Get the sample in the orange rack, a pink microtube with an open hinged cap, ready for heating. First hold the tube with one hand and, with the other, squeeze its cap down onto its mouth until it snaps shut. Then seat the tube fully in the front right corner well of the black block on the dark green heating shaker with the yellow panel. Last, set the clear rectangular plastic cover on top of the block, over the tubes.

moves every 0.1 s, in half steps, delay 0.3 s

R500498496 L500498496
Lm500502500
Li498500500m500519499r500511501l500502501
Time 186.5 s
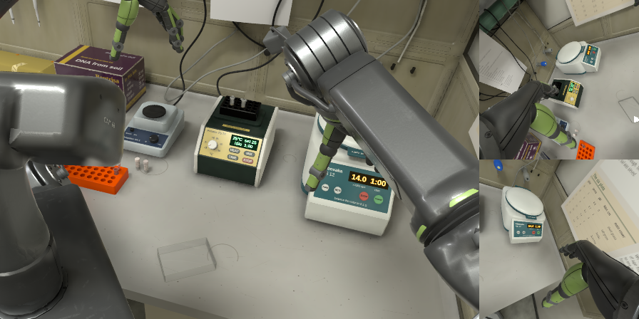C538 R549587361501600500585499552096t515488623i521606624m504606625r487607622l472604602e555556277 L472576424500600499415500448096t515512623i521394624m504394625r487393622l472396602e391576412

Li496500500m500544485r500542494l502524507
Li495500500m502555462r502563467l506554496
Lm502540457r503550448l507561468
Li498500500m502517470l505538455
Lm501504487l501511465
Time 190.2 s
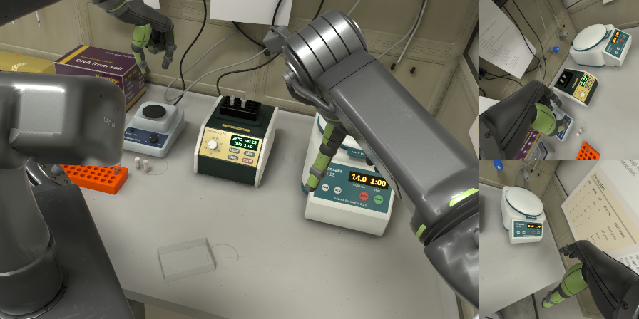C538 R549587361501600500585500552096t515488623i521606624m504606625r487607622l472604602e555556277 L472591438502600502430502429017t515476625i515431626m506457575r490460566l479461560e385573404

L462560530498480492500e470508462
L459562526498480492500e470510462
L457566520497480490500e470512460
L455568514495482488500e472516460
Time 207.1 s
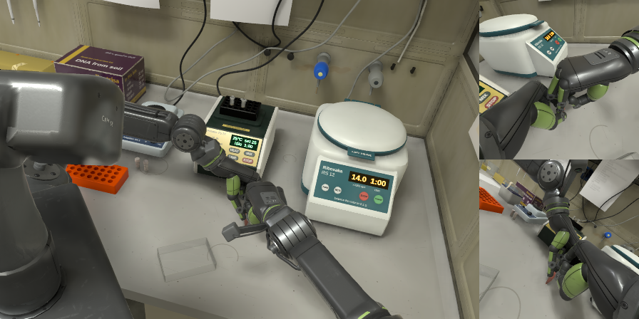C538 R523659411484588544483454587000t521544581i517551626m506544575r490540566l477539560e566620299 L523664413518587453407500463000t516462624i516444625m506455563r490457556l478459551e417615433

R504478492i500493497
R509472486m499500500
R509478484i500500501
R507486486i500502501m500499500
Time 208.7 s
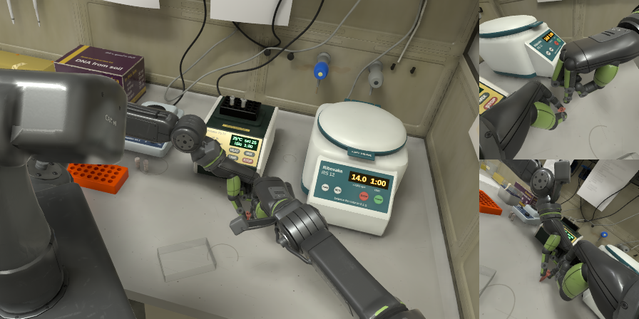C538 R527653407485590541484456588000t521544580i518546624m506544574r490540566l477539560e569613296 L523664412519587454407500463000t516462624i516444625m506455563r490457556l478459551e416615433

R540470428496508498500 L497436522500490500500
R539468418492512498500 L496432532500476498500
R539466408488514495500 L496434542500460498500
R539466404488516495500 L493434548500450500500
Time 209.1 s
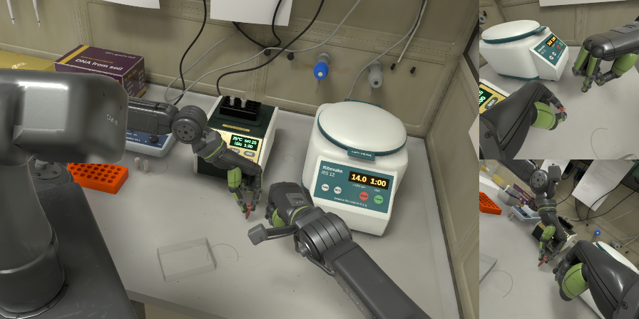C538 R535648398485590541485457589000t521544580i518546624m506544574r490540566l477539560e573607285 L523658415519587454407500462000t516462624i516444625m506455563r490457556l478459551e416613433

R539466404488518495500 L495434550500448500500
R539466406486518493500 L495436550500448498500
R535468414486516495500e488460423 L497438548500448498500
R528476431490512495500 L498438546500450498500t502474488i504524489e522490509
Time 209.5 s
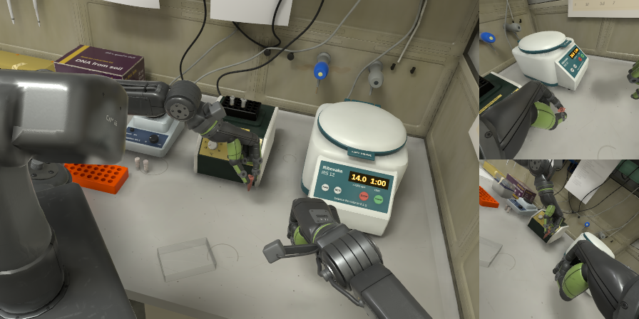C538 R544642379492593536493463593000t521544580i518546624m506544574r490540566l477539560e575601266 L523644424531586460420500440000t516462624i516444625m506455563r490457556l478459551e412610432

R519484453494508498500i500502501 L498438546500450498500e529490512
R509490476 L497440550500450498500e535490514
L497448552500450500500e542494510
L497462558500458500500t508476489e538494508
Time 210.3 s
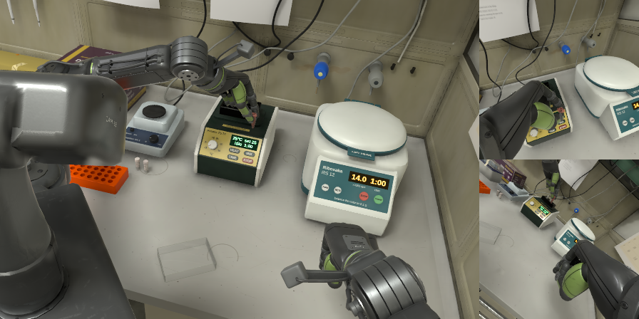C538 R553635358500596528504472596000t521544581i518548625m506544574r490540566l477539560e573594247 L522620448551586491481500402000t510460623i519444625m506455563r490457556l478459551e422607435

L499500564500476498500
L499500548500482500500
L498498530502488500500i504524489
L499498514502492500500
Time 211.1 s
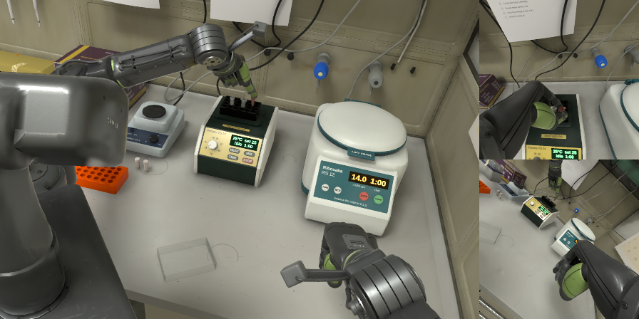C538 R553635358500596528504472596000t521544581i518548625m506544574r490540566l477539560e573594247 L522621473551586506513500401000t519461624i516443625m506455563r490457556l478459551e429607436

hold
hold
L500502500504500500500
L502508502508500500500t500476489i505525488
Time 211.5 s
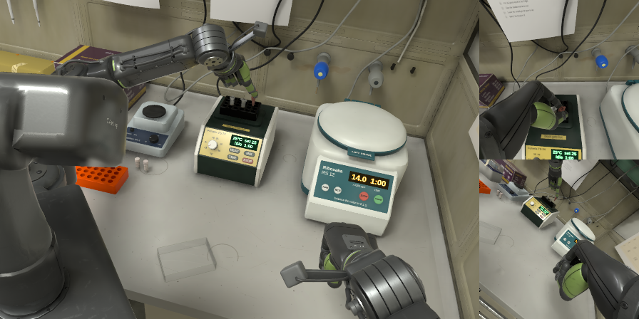C538 R553635358500596528504472596000t521544581i518548625m506544574r490540566l477539560e573594247 L522621473551586507513500401000t519461624i516443625m506455563r490457556l478459551e429607436

L506514506512500503500
L506518506514500503500
L506522502512500503500
L502522500
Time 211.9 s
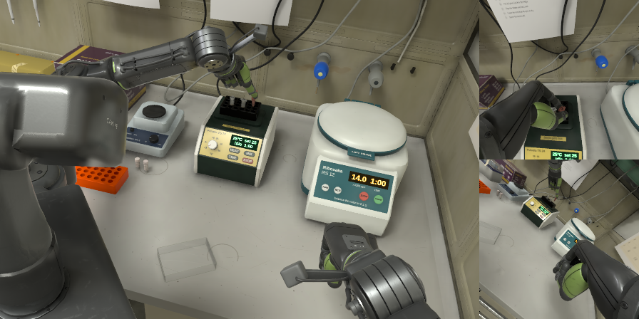C538 R553635358500596528504472596000t521544581i518548625m506544574r490540566l477539560e573594247 L522622473551586509513503401000t519461624i516443625m506455563r490457556l478459551e429607436

L500522496
L498520496
L498520496t500476489
L500516496
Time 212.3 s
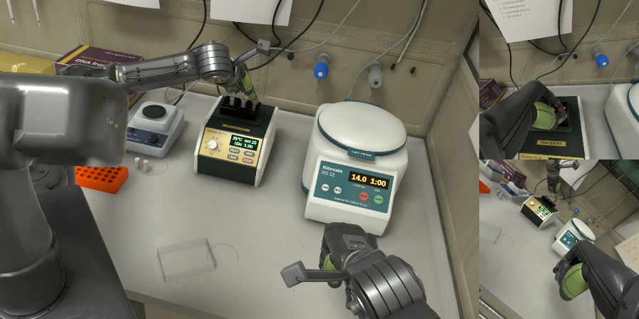C538 R553635358500596528504472596000t521544581i518548625m506544574r490540566l477539560e573594247 L523627475549586515513510401000t518461624i516443625m506455563r490457556l478459551e429609436

L500510496
L500504496
L500502498
L500502498
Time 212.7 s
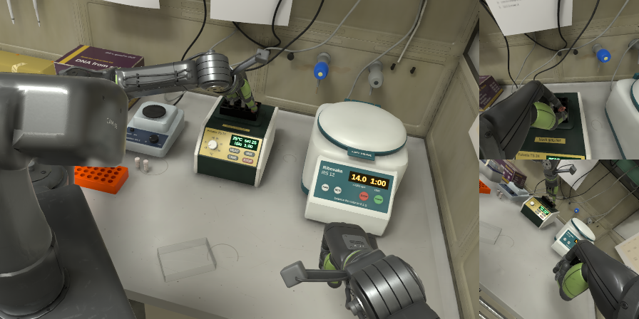C538 R553635358500596528504472596000t521544581i518548625m506544574r490540566l477539560e573594247 L523632475549586516513510401000t518461624i516443625m506455563r490457556l478459551e428610436

Lt500476489
hold
Lt499482493i503520492
L500500498t500494498i501507498
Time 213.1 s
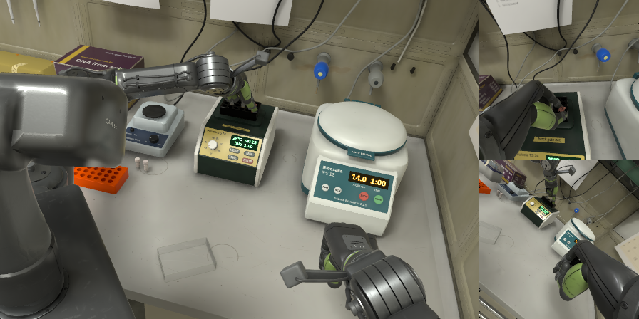C538 R553635358500596528504472596000t521544581i518548625m506544574r490540566l477539560e573594247 L523632475549586516513511401000t518461624i516443625m506455563r490457556l478459551e428611436

L500498498t500501500i500499500
Lt500503500i500497500
Lt500503500i499496500
L498498496
Li500499500
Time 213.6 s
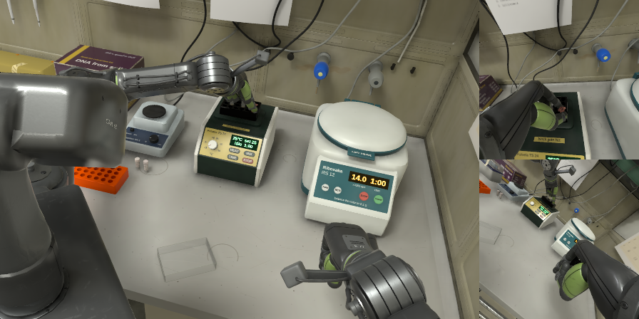C538 R553635358500596528504472596000t521544581i518548625m506544574r490540566l477539560e573594247 L523632475549586516513511401000t517463624i516442626m506455563r490457556l478459551e428611436

Lt499502500m500500502r500502502l500501502
Lm500500504r500502506l500502505
Lt498502500m500501504r500500505l500501504
Lm500501507r500501503
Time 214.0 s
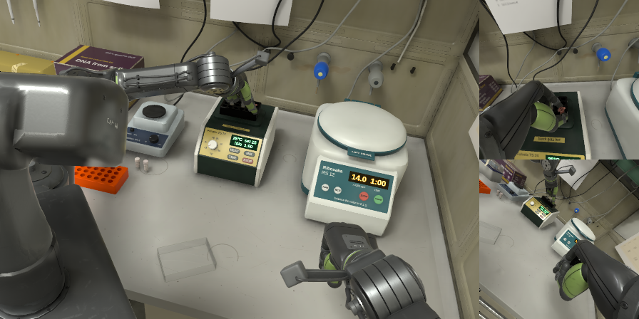C538 R553635358500596528504472596000t521544581i518548625m506544574r490540566l477539560e573594247 L523632475549586515513510401004t517466624i516439626m506455563r490458556l478459552e428611436

L500496498r500500502l501500502
L500488498m500500505r500500502
L498476496r500499503l500500502
L496460494502502500500m500500502r500500502l500500502
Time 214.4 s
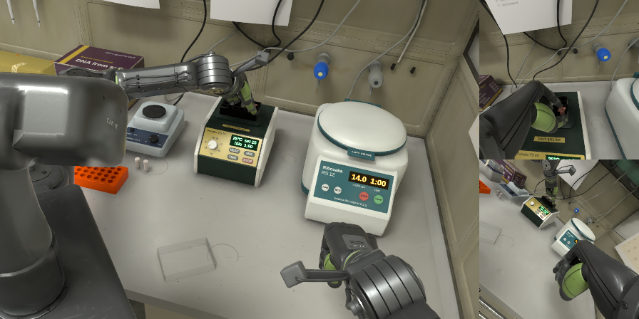C538 R553635358500596528504472596000t521544581i518548625m506544574r490540566l477539560e573594247 L523632475549586515513510401005t515467624i516439626m507456570r490459561l478460556e428611436

L497450490502508500500r500500502
L491456475506522502500r500501501
L484470459512538507500r500501501l500500501
L479484445516554507500
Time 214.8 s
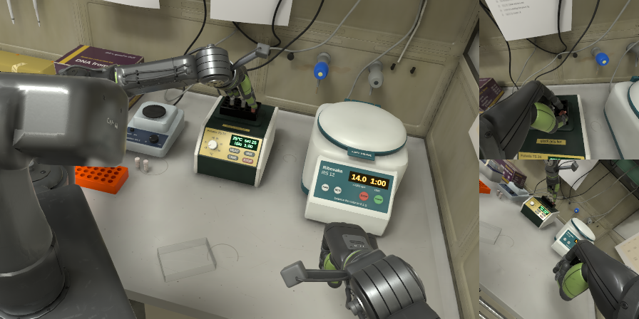C538 R553635358500596528504472596000t521544581i518548625m506544574r490540566l477539560e573594247 L523627474549586515512511401005t515467624i516439626m507456573r490459564l478460558e429610436

L475492437516564509500
L476496435516568509500
L478498435516568509500
L480498433518568509500
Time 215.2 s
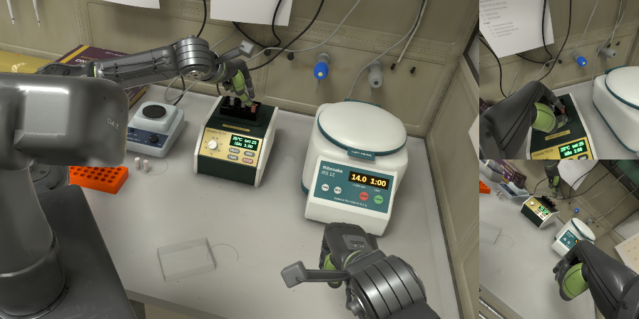C538 R553635358500596528504472596000t521544581i518548625m506544574r490540566l477539560e573594247 L520621465549587507479519404005t515467624i516439626m507456574r490460566l478460559e420608434

L480498433518568509500
L478500431516568509500
L476508429516568509500
L476520425516568509500
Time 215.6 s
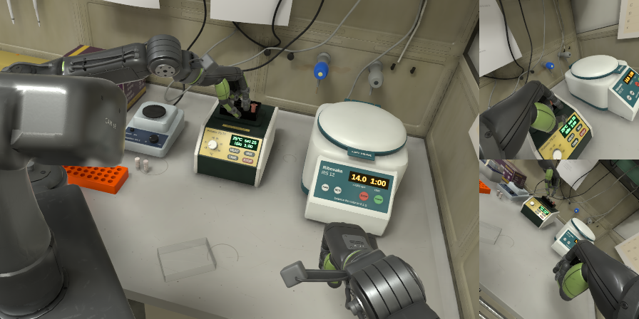C538 R553635358500596528504472596000t521544581i518548625m506544574r490540566l477539560e573594247 L515621449543590493430528434005t515467624i516439626m507456574r490460566l478460559e404606428

L474534420516568509500
L473542414516568509500
L473544414516568509500
L473546412518568509500
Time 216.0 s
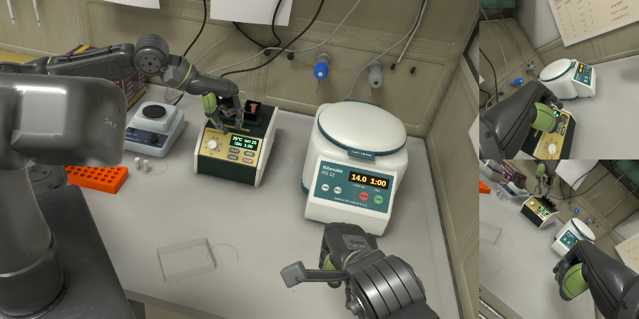C538 R553635358500596528504472596000t521544581i518548625m506544574r490540566l477539560e573594247 L510624436533593487408529473005t515467624i516439626m507456574r490460566l478460559e400606426

L471548412518570509500
L471546412518570509500
L471546410518570509500
L471546410518570509500
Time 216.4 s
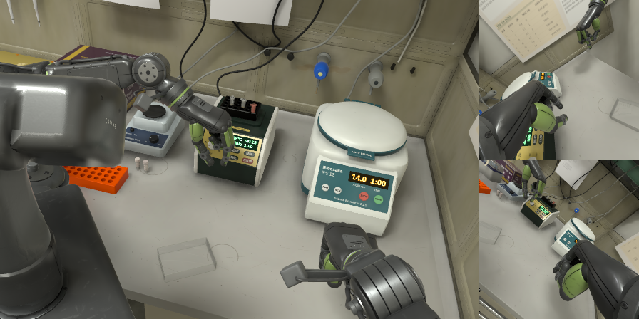C538 R553635358500596528504472596000t521544581i518548625m506544574r490540566l477539560e573594247 L504634418520597486406523523005t515467624i516439626m507456574r490460566l478460559e398605425

L471546414518568509500
L472544416516564509500e555510525
L474540422516558509500e559508523
L481528441512546507500e549506521
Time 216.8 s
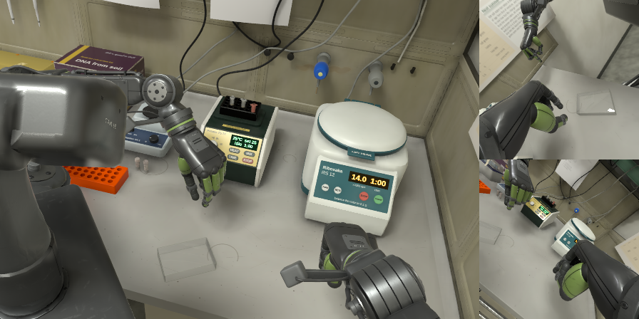C538 R553635358500596528504472596000t521544581i518548625m506544574r490540566l477539560e573594247 L496646397506599492434510574005t515467624i516439626m507456574r490460566l478460559e407608430

L488518463508530504500
L493506482504514502500
hold
L498498498
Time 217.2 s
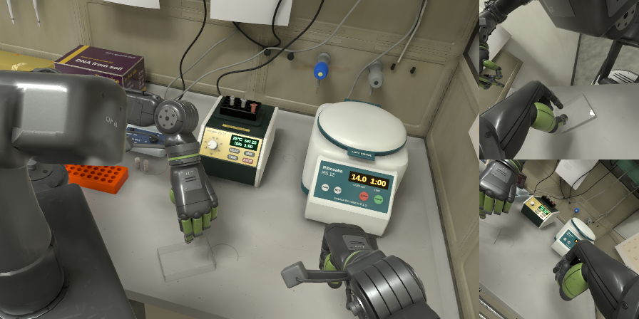C538 R553635358500596528504472596000t521544581i518548625m506544574r490540566l477539560e573594247 L493653385500600499461501592005t515467624i516439626m507456574r490460566l478460559e415609433

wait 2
Lt500505501i500493501m499500504r500500501
Lt499518503i499479503m499498520r499501514l501502505
Lt499533501i502467501m498478542r498489539l501500526
Lt500537498i504468498m497445545r497461553l497477546
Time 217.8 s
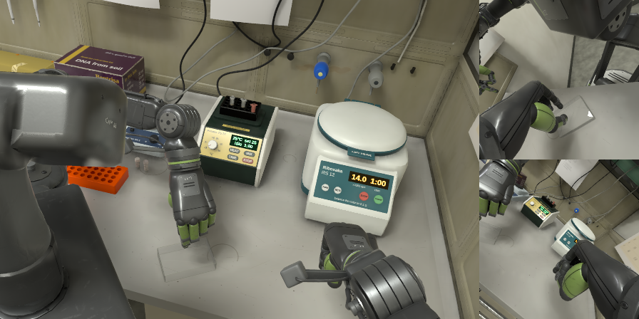C538 R553635358500596528504472596000t521544581i518548625m506544574r490540566l477539560e573594247 L492653383500600500465500594005t515468624i516439626m507456574r490460566l478460559e418610434

Lt501527496i506477495m499447528r498436539l492441538
Lm500465508r499452516l492438515
Lm501483500r500476501l496463497
Lr500488498l500488495
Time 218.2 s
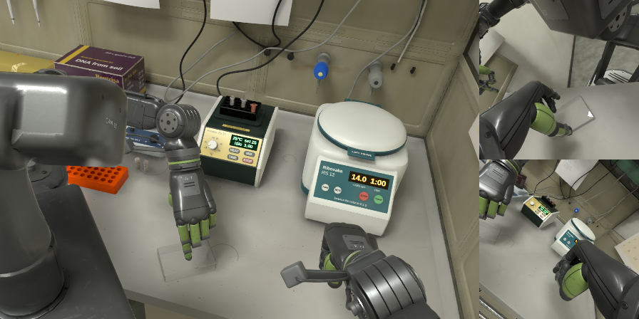C538 R553635358500596528504472596000t521544581i518548625m506544574r490540566l477539560e573594247 L492653383500600500465500594063t514498626i517407627m504434618r488449607l479460589e418610434

Lt500501500l501494497
Ll501496498
Ll500497499
L500500498
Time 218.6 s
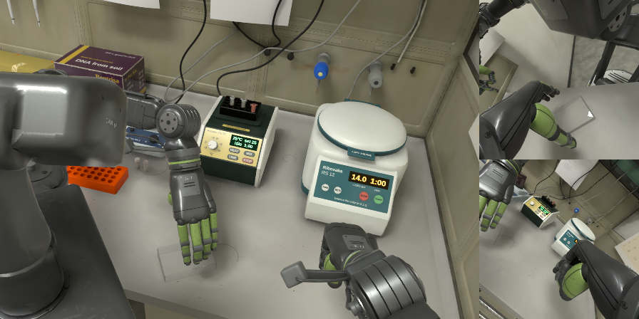C538 R553635358500596528504472596000t521544581i518548625m506544574r490540566l477539560e573594247 L492653383500600500465500594096t515511623i521399626m504395626r487399623l472400605e418610434

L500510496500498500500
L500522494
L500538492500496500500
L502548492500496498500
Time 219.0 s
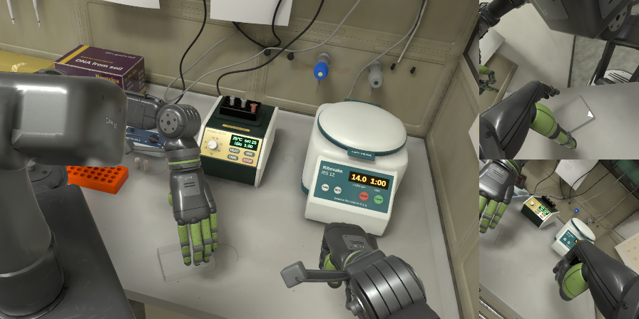C538 R553635358500596528504472596000t521544581i518548625m506544574r490540566l477539560e573594247 L492654384500600500464500593096t515512623i521399626m504394626r487393622l472397603e418610434

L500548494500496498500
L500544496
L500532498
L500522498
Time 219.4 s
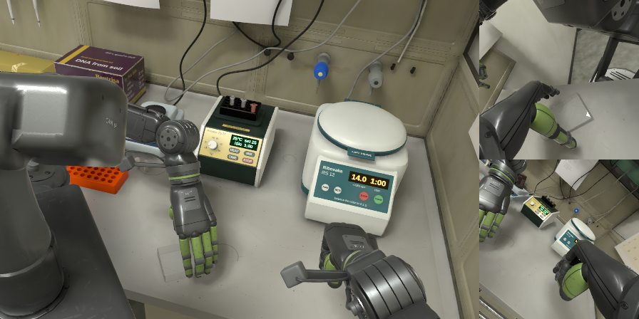C538 R553635358500596528504472596000t521544581i518548625m506544574r490540566l477539560e573594247 L492663382500600500462500592096t515512623i521399626m504394626r487393622l472397603e418612433

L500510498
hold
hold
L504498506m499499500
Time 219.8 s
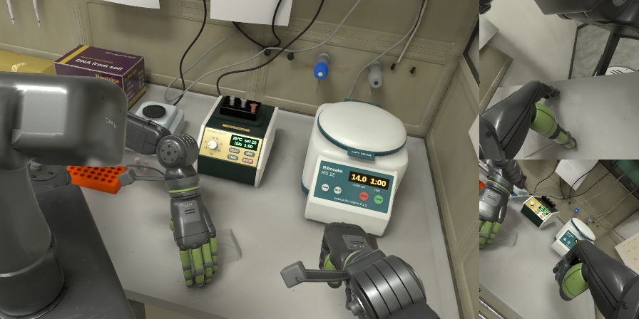C538 R553635358500596528504472596000t521544581i518548625m506544574r490540566l477539560e573594247 L493669382500600500461500592096t515512623i521399626m505394626r487393622l472397603e418614433

L511496515500502502500
L523494521
L535494526
L543496524
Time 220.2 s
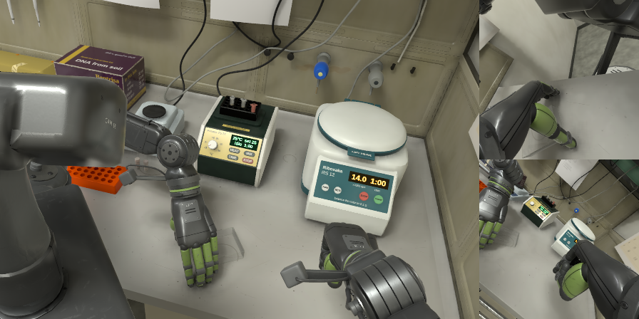C538 R553635358500596528504472596000t521544581i518548625m506544574r490540566l477539560e573594247 L493669384500600500461500592096t515512623i521399626m504393625r487393622l472397603e418614433

L547498521m500501500
L537500514
L524500509
L512500505
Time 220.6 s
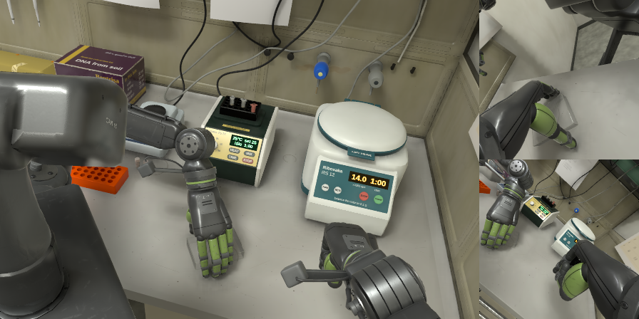C538 R553635358500596528504472596000t521544581i518548625m506544574r490540566l477539560e573594247 L501669389500600499462500593096t515512623i521399626m504393625r487393622l472397603e424615435

L504498500e510494501
hold
hold
L500500498
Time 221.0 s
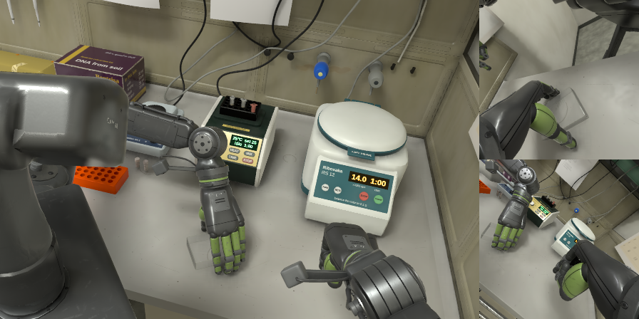C538 R553635358500596528504472596000t521544581i518548625m506544574r490540566l477539560e573594247 L506670391500600500462500593096t515512623i521399626m504394625r487393622l472397603e429616436

hold
Lt500495501i500502500m500506500r500506500l500505503
Lt500489501i500509500m500512500r500512500l500510505
Lt500486501m500512500r500511500l500510505
Lt500487500i500506498m500512500r500511500l500510503
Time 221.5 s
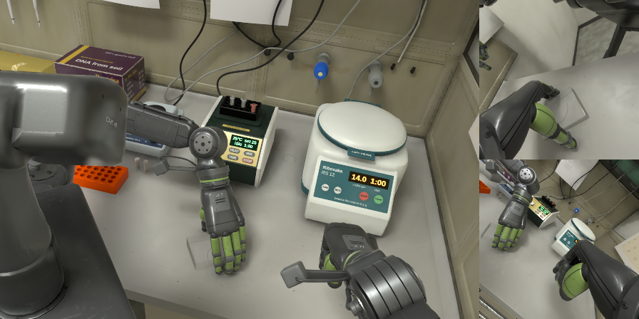C538 R553635358500596528504472596000t521544581i518548625m506544574r490540566l477539560e573594247 L506670391500600500462500593096t515512623i521399626m504394625r487393622l472397603e429616436

Lt500489500i500507499m500512500r500511500l500504501
Lt500495500i500504500m500505500r500504500l500504501
Lt500499500i500501500m500505500r500504500
Lt499495500i500502500m500501500r500500499l500503500
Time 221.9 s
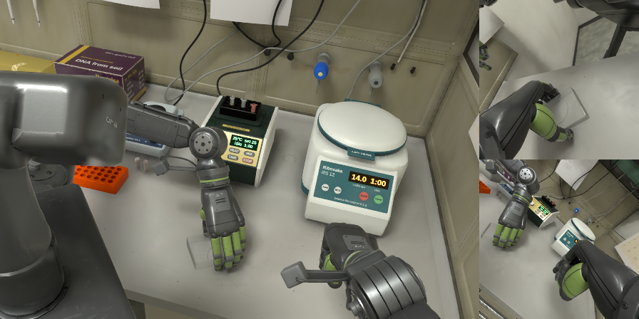C538 R553635358500596528504472596000t521544581i518548625m506544574r490540566l477539560e573594247 L506670391500600500462500593070t515495624i521410625m504410625r487410622l472411609e429616436

Lt500489500i500504500r500501500
Lt500484499i500507500m500502500r500501500
Lm500503500r500502500l500501500
Li500508500m500504500l500503501
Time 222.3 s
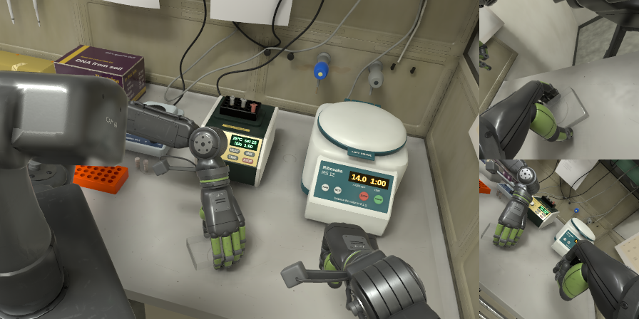C538 R553635358500596528504472596000t521544581i518548625m506544574r490540566l477539560e573594247 L506670391500600500462500593068t516494624i521412625m504411625r487412621l472414609e429616436

hold
Lt499487499r500503500
Ll501501500
L498496500
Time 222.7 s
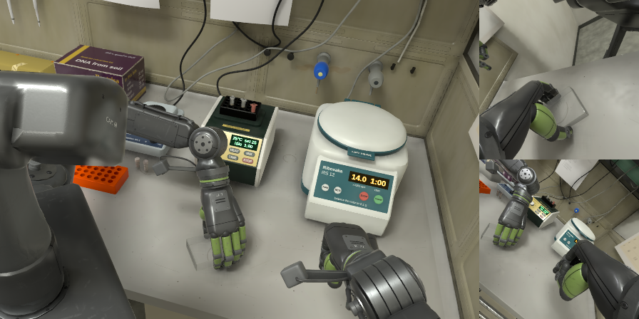C538 R553635358500596528504472596000t521544581i518548625m506544574r490540566l477539560e573594247 L506670391500600500462500593066t516492624i521412625m504411625r487412621l472414609e429616436

L498488500
L500476498
L500460500500498500500
L500448508500490500500
L501442524500474500500t498486500l500502500
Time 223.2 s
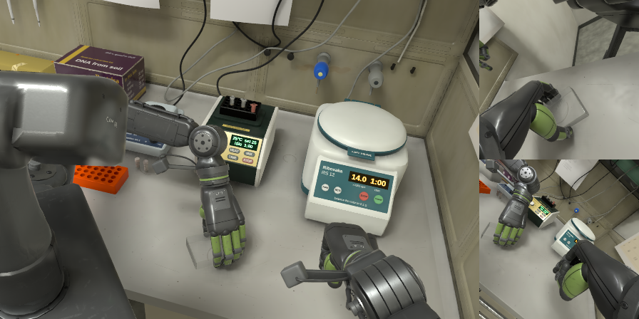C538 R553635358500596528504472596000t521544581i518548625m506544574r490540566l477539560e573594247 L506667391500600500462500592066t516493624i521412625m504412625r487413621l473414609e429615436

L504440542500458500500
L505444556500446500500
L507446564500438500500
L509446565500434500500
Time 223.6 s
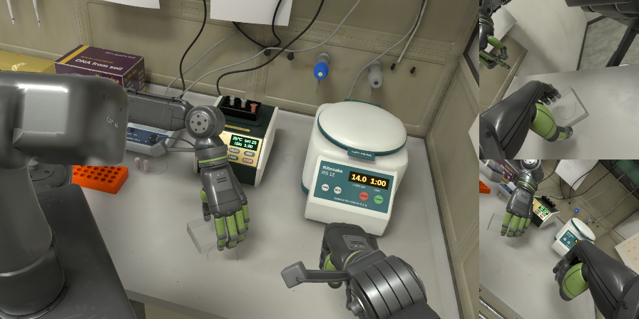C538 R553635358500596528504472596000t521544581i518548625m506544574r490540566l477539560e573594247 L507657395500600499450500587066t516493624i521412625m504412625r487413621l473414609e426613435

L509448565502434500500
L509448565502436498500
L508446567500436498500
L508444567500434500500
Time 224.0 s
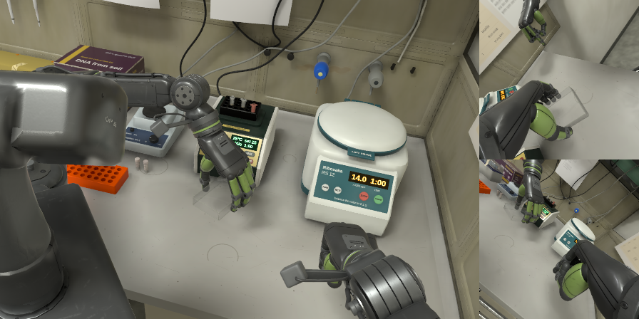C538 R553635358500596528504472596000t521544581i518548625m506544574r490540566l477539560e573594247 L508645412500600500413500550066t516493625i521412625m504412625r487413621l472414609e416608433

L508444567500434500500
L509444565502434498500
L509446565502436498500
L509448565500436500500e526482505
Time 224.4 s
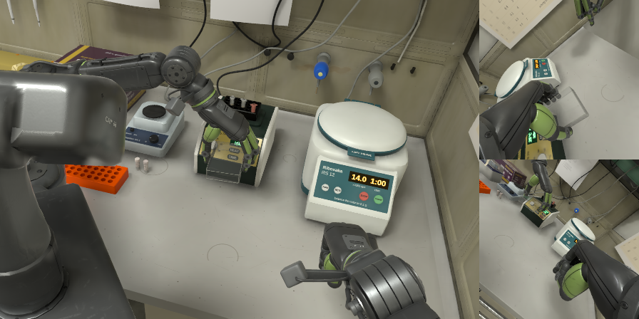C538 R553635358500596528504472596000t521544581i518548625m506544574r490540566l477539560e573594247 L510635425500600499400500510066t516493625i521412625m504412625r487413621l472414609e414606433

L508452567500436500500
L508464569502440500500
L510480573502446500500
L512494577500448498500
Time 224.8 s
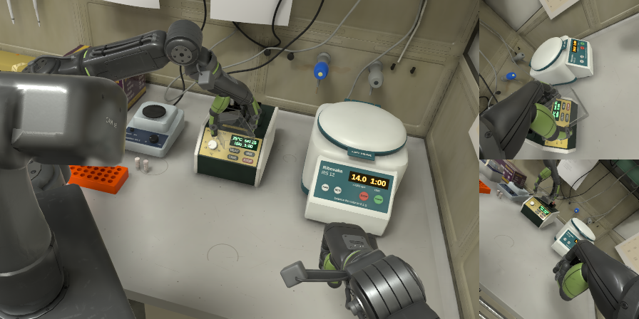C538 R553635358500596528504472596000t521544581i518548625m506544574r490540566l477539560e573594247 L512624440500600499407500462066t516493625i521412625m504412625r487413621l472414609e418604434

L512502581500450498500
L512506581502450500500
L512506581502450500500
L512506577500454500500
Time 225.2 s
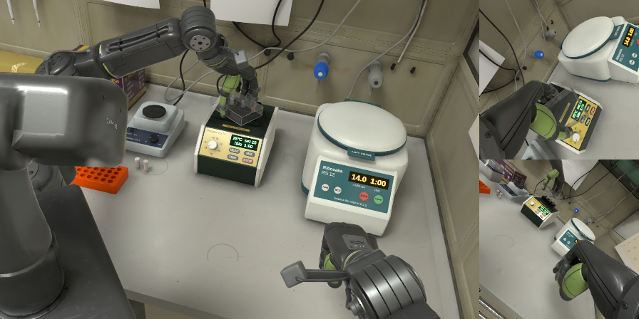C538 R553635358500596528504472596000t521544581i518548625m506544574r490540566l477539560e573594247 L514621457501600499430500428066t516493625i521412625m504412625r487413621l472414609e425602435

L510506571500458500500
L507506550502468500500
L504504530502480500500
L501500514502490500500
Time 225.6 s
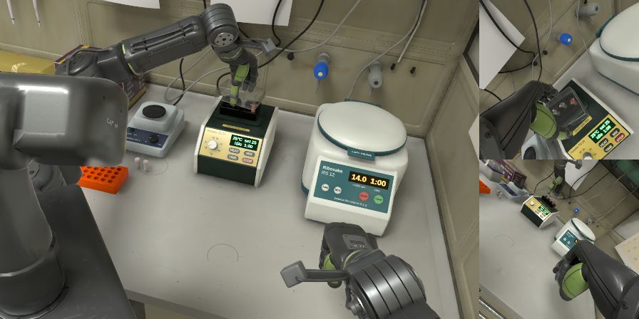C538 R553635358500596528504472596000t521544581i518548625m506544574r490540566l477539560e573594247 L516623475500600499460499408066t515493625i521412625m504412625r487413621l472414609e435601436

L502498504
hold
L500496498500500500500
hold
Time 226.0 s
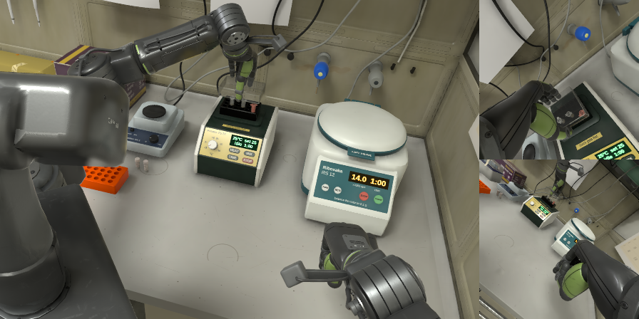C538 R553635358500596528504472596000t521544581i518548625m506544574r490540566l477539560e573594247 L517624481500600500473500404066t516493625i521412625m504412625r487413621l472414609e441601436

hold
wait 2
Lt497486499m501503500r501502500l499502501
L498496496
hold
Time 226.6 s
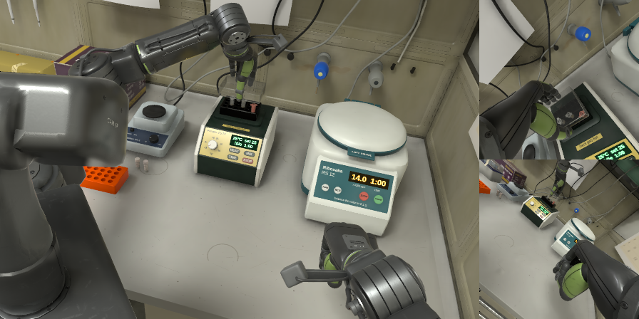C538 R553635358500596528504472596000t521544581i518548625m506544574r490540566l477539560e573594247 L518624482500600500473500404066t516493625i521412625m504412625r487413621l472414609e442600436

hold
L498502496
L498510494t500486499i500506500l501502500
L500518494500498500500
